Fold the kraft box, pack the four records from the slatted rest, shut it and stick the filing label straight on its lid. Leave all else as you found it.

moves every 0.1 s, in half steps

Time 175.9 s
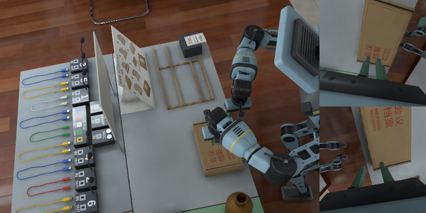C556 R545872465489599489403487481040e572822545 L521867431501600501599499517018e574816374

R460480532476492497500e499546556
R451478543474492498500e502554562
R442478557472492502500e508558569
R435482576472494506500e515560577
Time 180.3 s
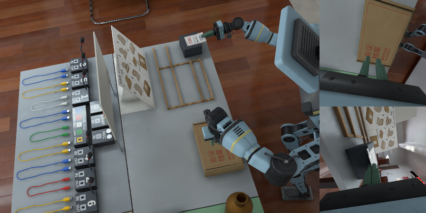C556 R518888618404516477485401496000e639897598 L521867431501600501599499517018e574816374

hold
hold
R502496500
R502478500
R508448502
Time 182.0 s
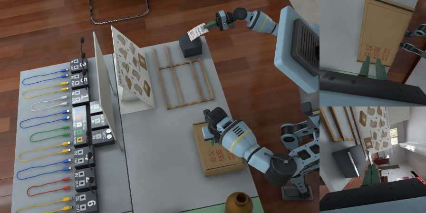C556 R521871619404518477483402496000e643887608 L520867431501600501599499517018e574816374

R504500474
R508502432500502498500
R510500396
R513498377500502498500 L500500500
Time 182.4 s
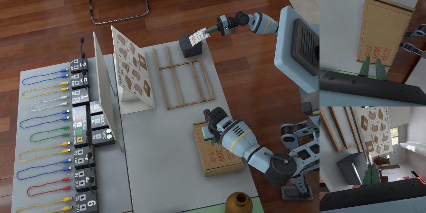C556 R522871606404518478482402496000e648885609 L521867431501600501599499517018e574816374

R514500367500502498500
R514502363500502498500
R512500364e472566440
R512498364500502498500e460568427
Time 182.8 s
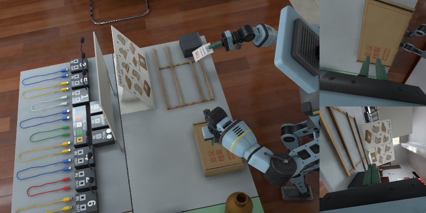C556 R526871576404520479481402496000e646896601 L520867431501600501599499517018e574816374

R512500364e455564421
R514498365502502498500e451558415
R514498365e450550407
R514498365500500498500e452544401
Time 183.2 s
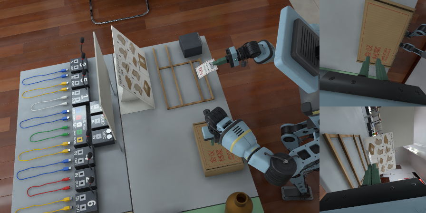C556 R529871546404521481479402496000e635908582 L520867431501600500599499517018e574816374

R514502365500500498500e454536393
R514500365500502498500e459530387
R514498365502502498500e465520384
R514500363e473514382
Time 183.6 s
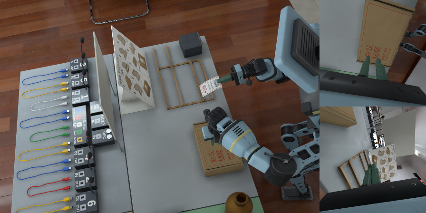C556 R532871516404523482478403496000e627915557 L520867431501600501599499517018e574816374

R514500363500500498500
R514500365500502498500
R514500365500502498500
R516500363500502498500
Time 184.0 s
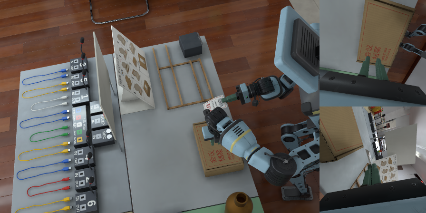C556 R535871487404524483476403496000e623915533 L520867431501600500599499517018e574816374

R516500365e487476409
R514498365500500498500e458466439
R513500383e438458464
R510500408502500498500e439458476
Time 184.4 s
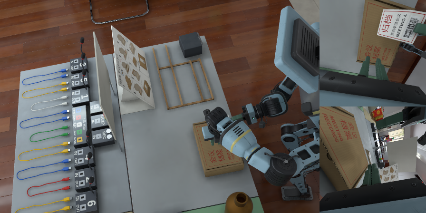C556 R538871458404525484475403497000e615909518 L520867431501600501599499517018e574816374

R505502444e459470485
R503502478500500498500e482488495
hold
R500500500
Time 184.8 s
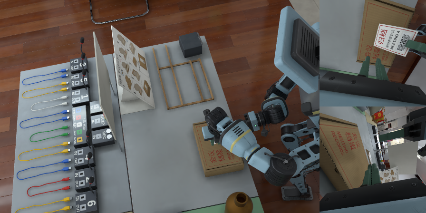C556 R539871450405526485474403496000e610905516 L520867431501600501599499517018e574816374

hold
R492508500
R484522499
R476534499
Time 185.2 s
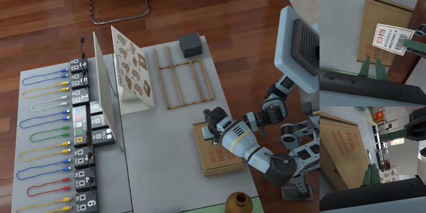C556 R537873450405526485474404496000e610905516 L520867431501600501599499517018e574816374

R474540498
R482544499 L495512522
R494548500 L489530557
R502544502 L485558577e466516558
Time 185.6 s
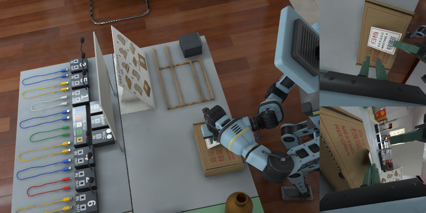C556 R534883450405526485474404496000e612907519 L519870436501600501599499517018e571818379

R504534502 L487584575
R504522500 L493590552
L499582522
R500502498 L502560504
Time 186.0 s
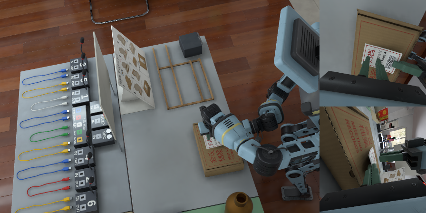C556 R534888450405526485474404496000e614909521 L518888448501600500599499517018e565825387

L502538500
L500522500e498504502
L500520500
L500522500
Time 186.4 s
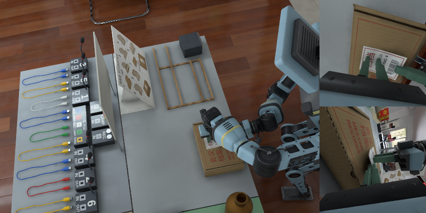C556 R534889450405527485473404496000e614909521 L518893448501600501599499517019e565827387

hold
hold
R500494500498500502516
R502492500498500502518
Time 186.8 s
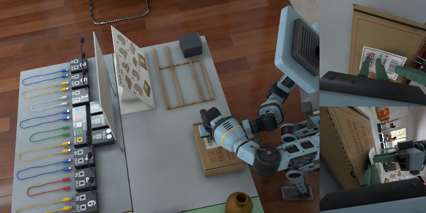C556 R534888450405527485473404496001e614909521 L518893448501600501599498517018e565827387

R510492503
R522494507500500500506
R526488526503500490500
R527480546503500482513 L500514500
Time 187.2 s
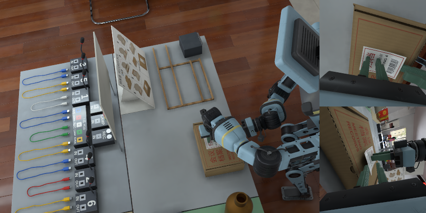C556 R538885452406529484471404496022e615910522 L518893448500600501599500517018e565827387

R512474569503500482500 L502498500
R493470586503500486514 L506482500
R484468595503500488500e477496549 L524474503
R484468595503500490514 L544476507
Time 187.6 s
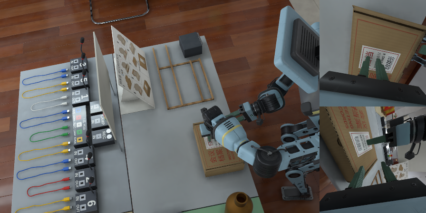C556 R539879470409540485461408494048e613910529 L520890448501600501599499517018e566826386

R484468593501500490500 L556488509
R485470589501500490508 L554498509
R487476575502500492500 L536510506
R491482556502500494500 L518520503e500500500
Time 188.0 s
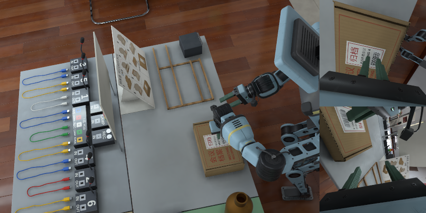C556 R536873489412546485455411493070e608908538 L531890450501600501599499517018e567825382

R494490530 L508526500
L502522500
L502520500
R500500500 L500516500
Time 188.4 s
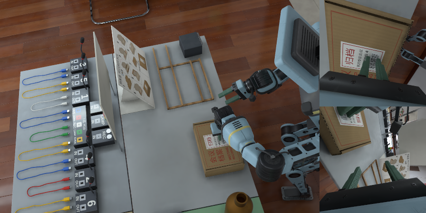C556 R535871493413547485454412492070e607907540 L532894450501600501599499517018e567825382

hold
hold
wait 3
R496502500
R494502500
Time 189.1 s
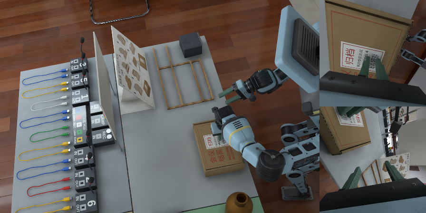C556 R535871493413547485454412492070e607907540 L532894450500600500599500517018e567826382

R496502502
hold
hold
L500480498500500498509
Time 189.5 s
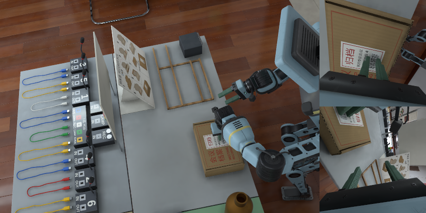C556 R535871493413547485454412492070e607907540 L532894450500600500599500517018e567826382

L502442496500496498531
L507412482500486500500e517456483
L516406467500474500534e526454470
L521414455500466500500e532456462
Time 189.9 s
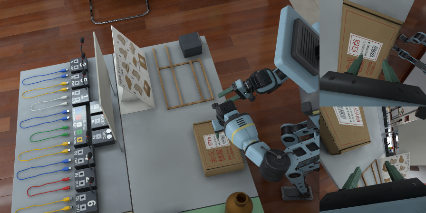C556 R535871493413547485454412492070e607907540 L533877446500600501596499527063e571818378

L523426451500462498534
L523430449498460498500
L523432451498460500523
L519442459500466500500
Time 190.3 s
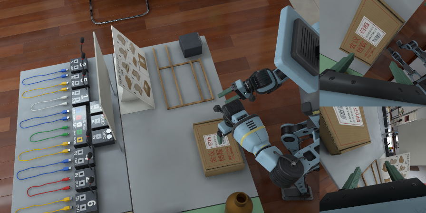C556 R534871493413547485454412492070e607907540 L538862436501600500584499555110e579811369

L514458469500476500500
L507478484498488498500
hold
L500500500500500500500
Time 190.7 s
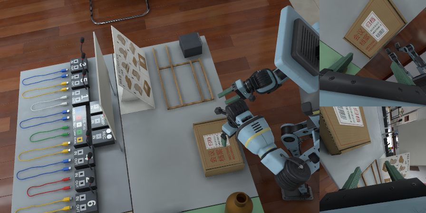C556 R535872493413547485454412492070e607907540 L540856431501600500577499564110e582809367

L500502500
hold
hold
hold
L498500500
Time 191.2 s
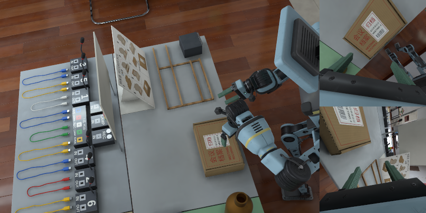C556 R534872493413547485454412492070e607907540 L540856432501600501577499564110e582809366

L498500502
hold
hold
hold
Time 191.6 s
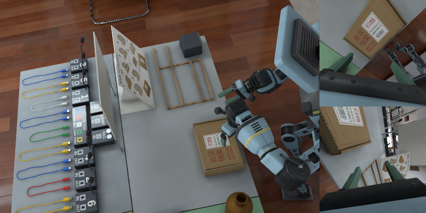C556 R535872493413547485454412492070e607907540 L540856432501600500577499564110e581809367

hold
hold
hold
hold
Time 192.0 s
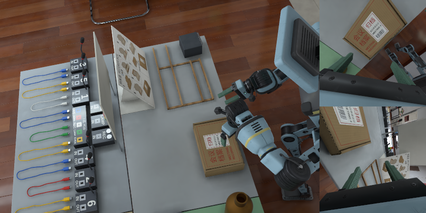C556 R535872493413547485454412492070e607907540 L540856432501600500577499564110e581809367

hold
hold
hold
hold
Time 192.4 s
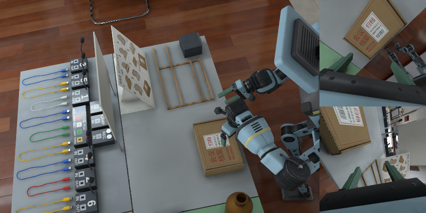C556 R535872493413547485454412492070e607907540 L540856432501600500577499564110e581809367

done
